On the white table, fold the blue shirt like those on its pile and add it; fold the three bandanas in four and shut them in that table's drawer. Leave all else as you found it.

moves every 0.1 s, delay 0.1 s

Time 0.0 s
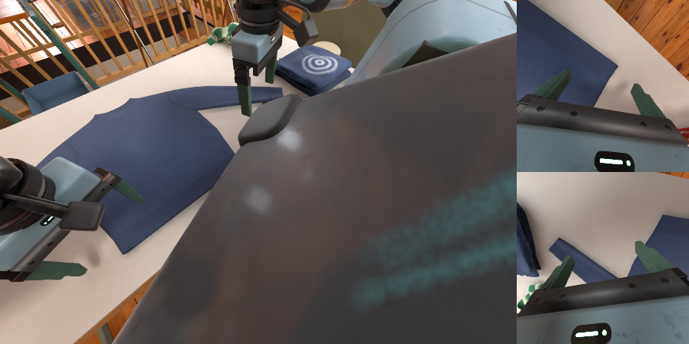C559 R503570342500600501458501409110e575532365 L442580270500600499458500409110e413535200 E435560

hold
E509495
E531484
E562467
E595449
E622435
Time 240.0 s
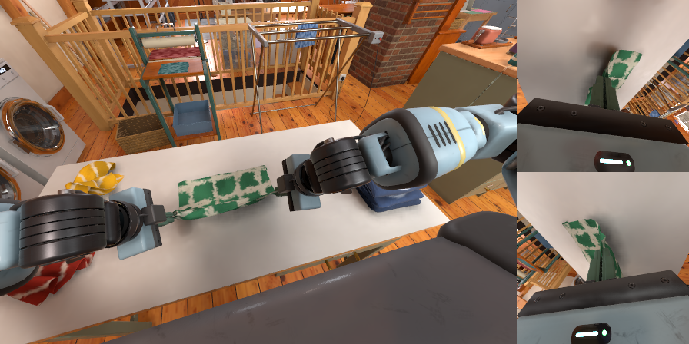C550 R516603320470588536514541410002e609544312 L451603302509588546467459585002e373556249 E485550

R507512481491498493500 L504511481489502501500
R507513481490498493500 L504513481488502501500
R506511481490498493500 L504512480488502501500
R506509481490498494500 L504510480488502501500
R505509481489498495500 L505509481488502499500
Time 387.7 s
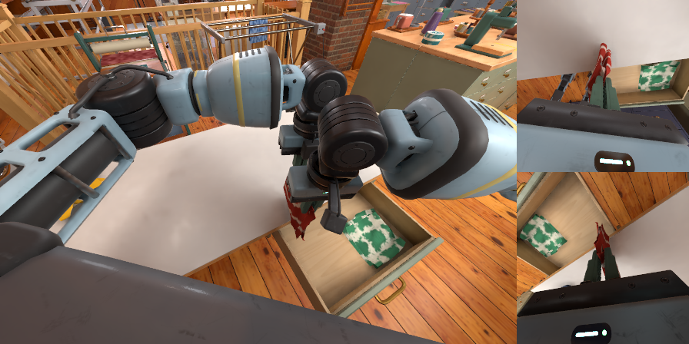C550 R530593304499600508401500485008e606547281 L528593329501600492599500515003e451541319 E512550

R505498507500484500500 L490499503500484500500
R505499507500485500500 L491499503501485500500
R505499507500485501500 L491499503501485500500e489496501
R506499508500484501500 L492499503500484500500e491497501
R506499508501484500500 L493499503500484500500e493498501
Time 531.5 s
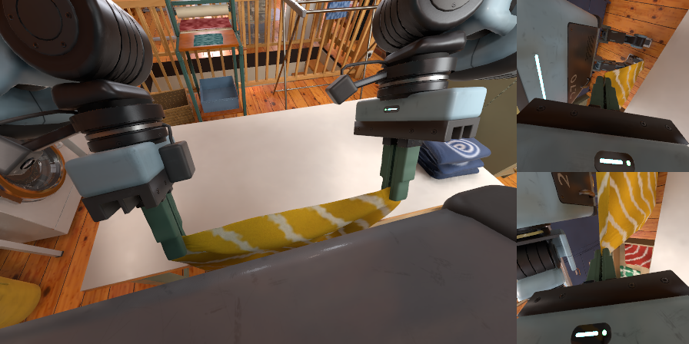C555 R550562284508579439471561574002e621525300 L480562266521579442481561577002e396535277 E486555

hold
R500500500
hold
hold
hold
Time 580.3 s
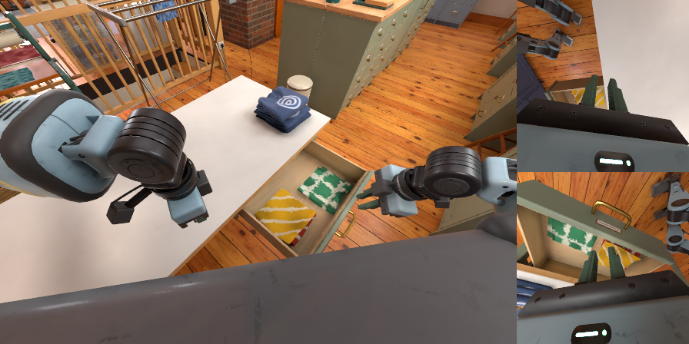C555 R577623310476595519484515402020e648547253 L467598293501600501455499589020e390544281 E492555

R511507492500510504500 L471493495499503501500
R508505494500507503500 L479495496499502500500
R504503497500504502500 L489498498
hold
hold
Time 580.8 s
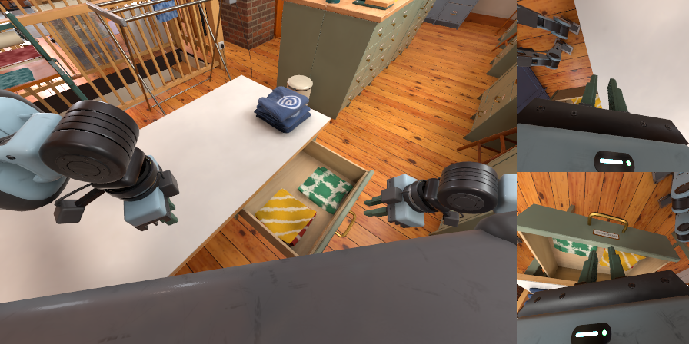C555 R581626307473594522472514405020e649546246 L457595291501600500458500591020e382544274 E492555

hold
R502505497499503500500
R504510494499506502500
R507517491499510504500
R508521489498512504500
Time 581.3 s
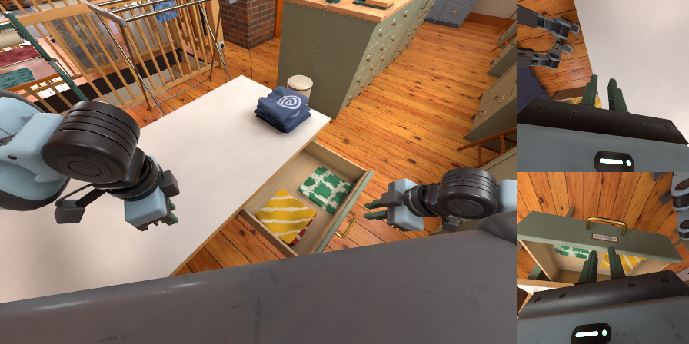C555 R582629305473593523466513407020e649546245 L457595291501600500458500591020e382544274 E492555

R508524489497513504500
R507525491497513505500
R506526493498512505500
R505526495498511504500
R504527497498510503500
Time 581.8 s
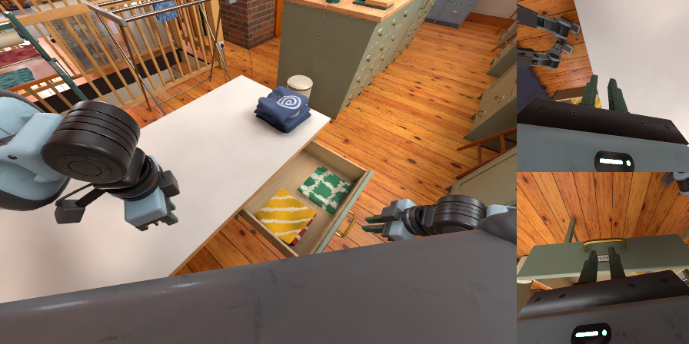C555 R586642300470592525444505417020e649547244 L457595291501600500458500591020e382544274 E492555

R503528498498509502500
R502528499499507502500
R500527500499505501500
R497522501
R496515503500501500500
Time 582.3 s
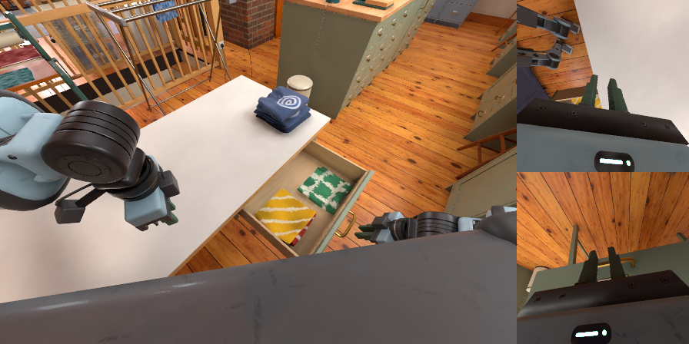C555 R586658300470592527433500425020e647553254 L457595291500600500458500591020e382544274 E492555

R498507502e497502510
R499502501
R500500501
hold
hold
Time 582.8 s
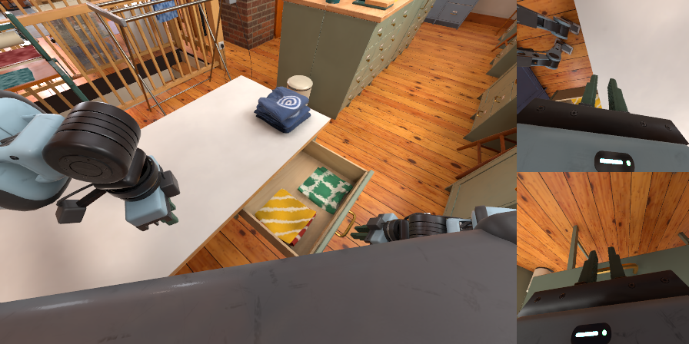C555 R585661300470592527433500426020e646554257 L457596292500600500458500591020e382544274 E492555

R497499503
R494499506
R491500509
R488500511
R486500512
R485499513
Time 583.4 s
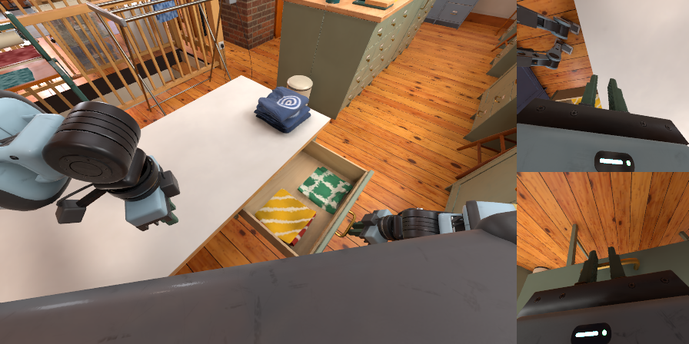C555 R581661304471592527433500426020e644556262 L457596292500600500458500591020e382544274 E492555

R483498515
R483498515
R483498515
R484498515
R484498515
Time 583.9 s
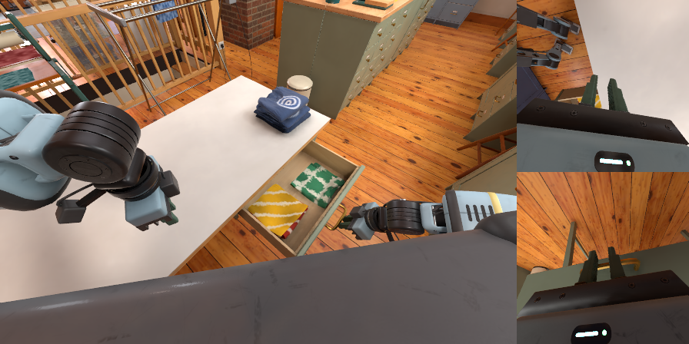C555 R574661310471592527433500426020e640559269 L457596292500600500458500591020e382544274 E492555

R483498515
R483498515
R483498515
R484498515
R484498515
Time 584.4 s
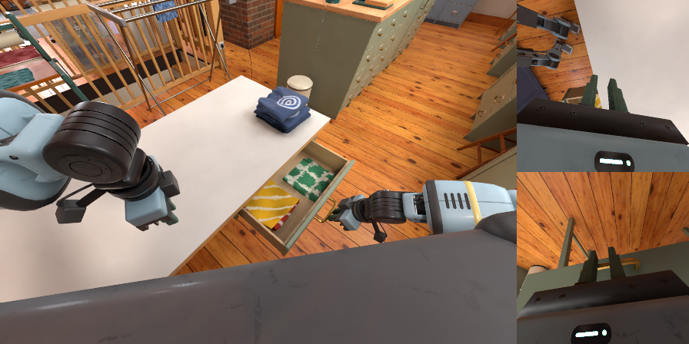C555 R567661317471592527433500426020e636561277 L457596292500600500458500591020e382544274 E492555

R483498515
R483498515
R483498515
R483498515
R484497514e488500515
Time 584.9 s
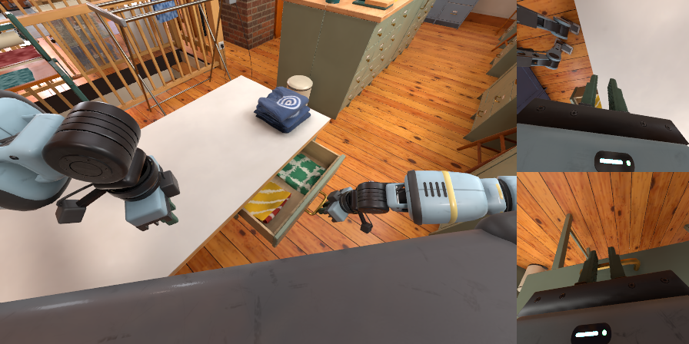C555 R559661324471592527433500426020e630563284 L457596292500600500458500591020e382544274 E492555

R484497514
R483497515
R482497515
R483497515
R483497515
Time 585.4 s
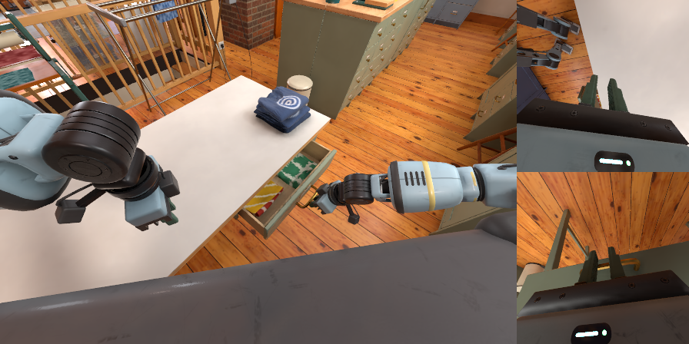C555 R552661330471592527433500426020e624564290 L457596292500600500458500591020e382544274 E492555

R483497515
R483497515
R483497514
R483497515
R483497515
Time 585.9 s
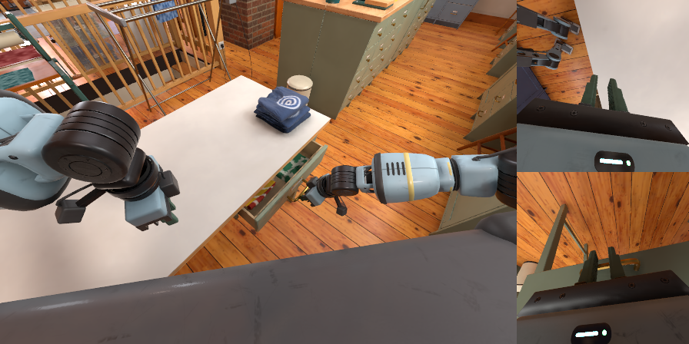C555 R546661336471592527433500426020e619565295 L457596292500600500458500591020e382544274 E492555

R483497514
R486497512
R489497509
R492497506
hold
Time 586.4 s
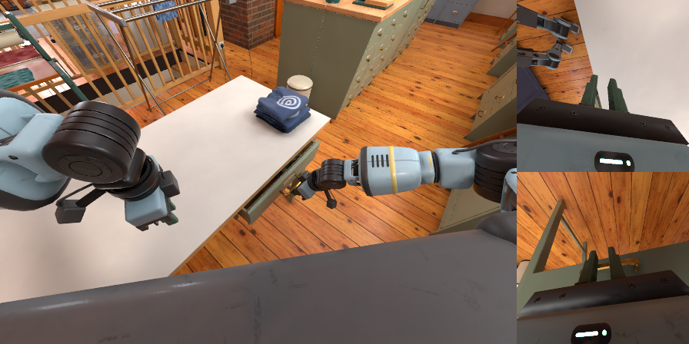C555 R539661341471592527433500426020e612566299 L457596292500600500458500591020e382544274 E492555

hold
hold
R496497503
R494497504
R492497506
R492497506e494497505
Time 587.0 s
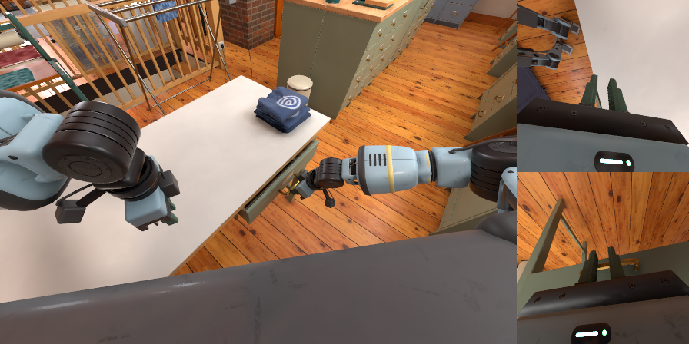C555 R538661342471592527433500426020e612567300 L457596292500600500458500591020e382544274 E492555

R492497506
R492497506
R492497506
R493497505
R493497505
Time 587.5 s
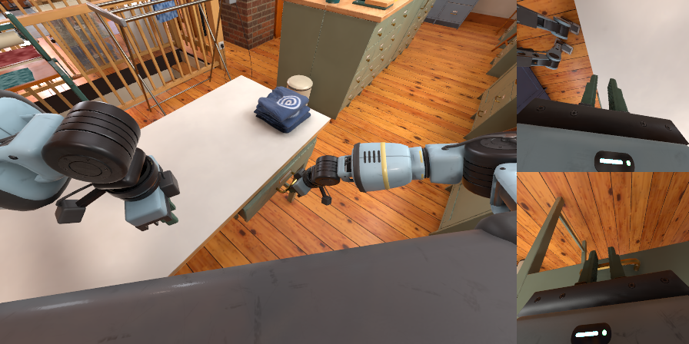C555 R536661344471592527433500426020e609566302 L457596292500600500458500591020e382544274 E492555

R492497506
R492497506
R493497505
R494497504
R494497504
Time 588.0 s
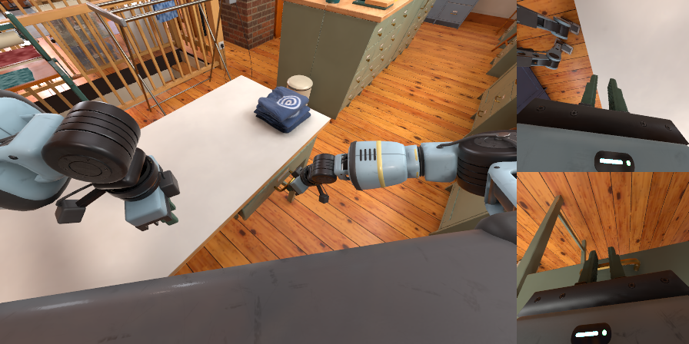C555 R534661346471592527433500426020e608566303 L457596292500600500458500591020e382544274 E492555

R494497504
R494497504
R494497504
R494497505
R494497505
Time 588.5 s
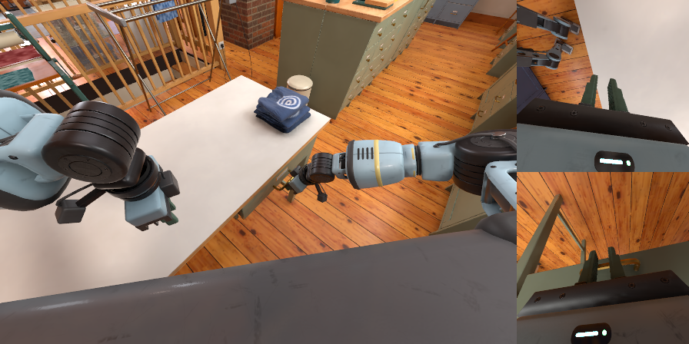C555 R533661347471592527433500426020e606566303 L457596292500600500458500591020e382544274 E492555

R494497504
R494497504
R494497504
R494497504
R494497505
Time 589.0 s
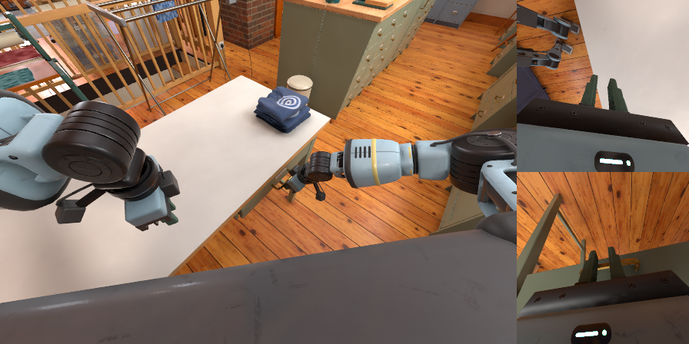C555 R532661348471592527433500426020e605567304 L457596292500600500458500591020e382544274 E492555

R493497506
R492497506
R499500500500500500500
hold
hold
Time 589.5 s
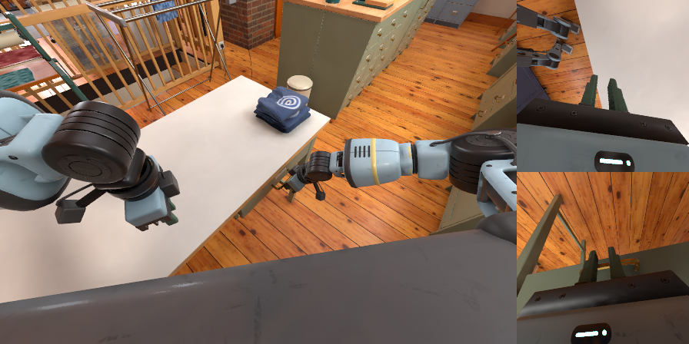C555 R533661347472592526433500426020e605567304 L457596292500600500458500591020e382544274 E492555

R499500501
hold
hold
R505499496500500501540 L498499500500500500540
R511497490501500501540 L497498499500500500540
R518495484501500501540 L496498497500500500540
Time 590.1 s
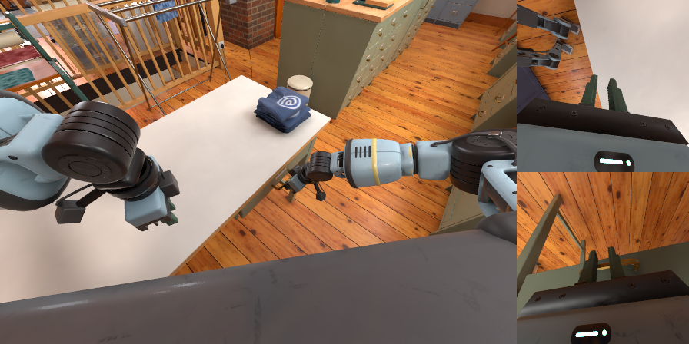C555 R534661346471592526433500426033e608566302 L457595291501600500458500591031e381544273 E492555

R521492481500500501540 L494497496500500500540
R521489481 L493496496500500500527
R519485482499499499500 L493496497
R518481483498499498500 L492496496
R516477484497499497500e517480490 L492496495
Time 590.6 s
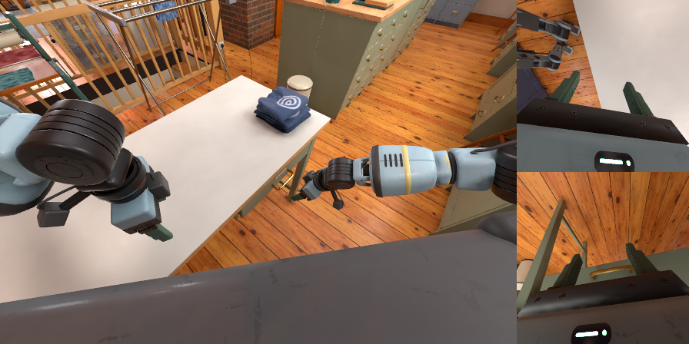C555 R545654337471592526433500425080e621561294 L454594290501600500458500591080e378543269 E492555

R515473485497498497500e516479490 L493496495
R514470487497499497500e517480488 L492496495
R513471487497499497500e515483488 L492495495
R510470488498499498500e513484488 L492495495
R509471489497499497500 L492496495
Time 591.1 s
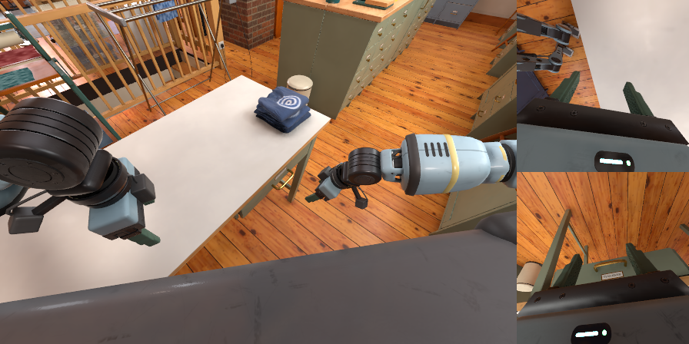C555 R552640330475594522435500424080e628553289 L450591287501600500458500591080e375542266 E492555

R508471490496499496500 L491495495
R507471489496500496500 L491495495
R506471489497500496500 L491495495
R506470489497500496500 L491495494
R505470489496500496500 L490495494
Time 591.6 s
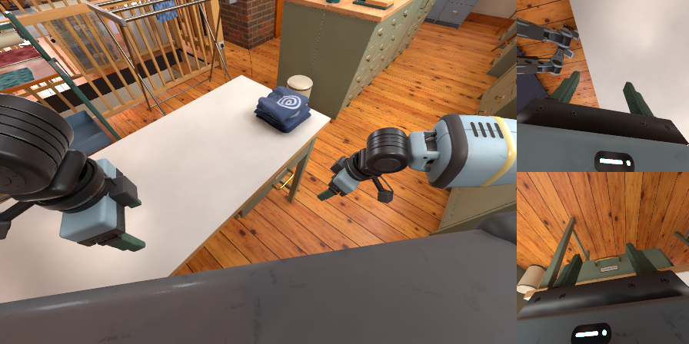C555 R557622323482597516435500424080e634544283 L444588284501600500458500591080e370541259 E492555

R503469489496500496500e502485497 L490495495
R501470490497500496500 L491495495
R501475492497500497500 L492496496
R500483495497500498500 L494497497499500501500
R500491498
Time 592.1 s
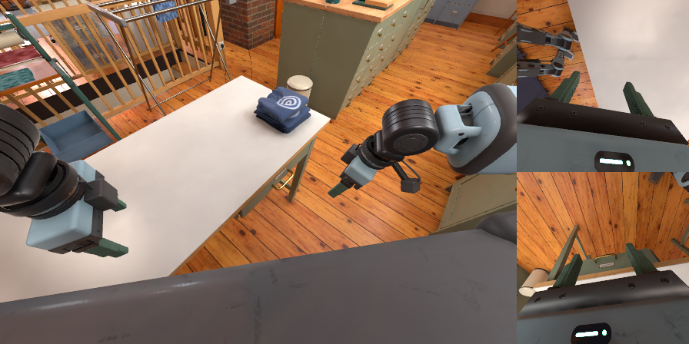C555 R558607318488599510435500424080e634539282 L439586281500600500458500591080e368540254 E492555

R500497500 L499500500500500500500
L500500500
hold
hold
hold
